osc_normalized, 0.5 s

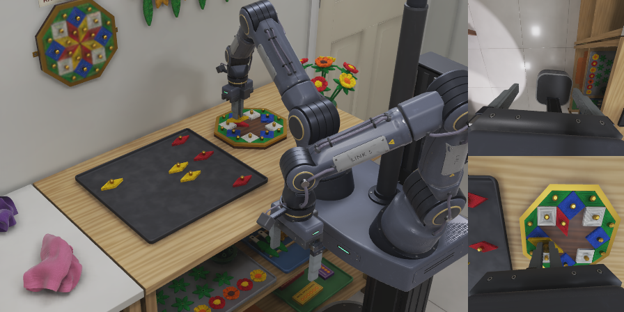R -43 -688 85, 0 1 -100, -98 -19 0, 11. L 422 140 280, 0 0 -100, 0 -100 0, 110. Base. Camera 1109 868 1189, -49 -67 -55, -81 59 0

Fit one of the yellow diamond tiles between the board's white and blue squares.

[-0.087, -0.061, -0.132, -0.005, 0.006, -0.016, 0.87, -0.003, -0.001, 0.001, 0.000, 0.000, 0.000, -1.00, 0.000, 0.000, 0.000]
